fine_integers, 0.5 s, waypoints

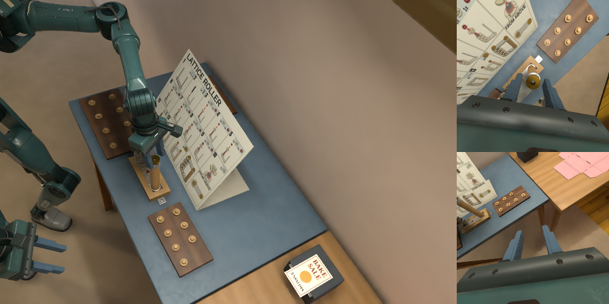R 540 -256 217, 62 35 -71, 50 -87 0, 39. L 586 107 178, 18 -3 -98, -14 -99 0, 42. Base. Camera 904 -462 1131, -12 58 -81, 92 37 13
54038,-25576,21739,-26406,-7039,-10974,3884,58622,10682,17764,31069,-2127,2883,4211,0,0,0

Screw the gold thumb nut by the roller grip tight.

54032,-25588,21685,-26398,-7015,-10890,3884,58629,10643,17709,30606,7249,56,4211,4,-5,-1
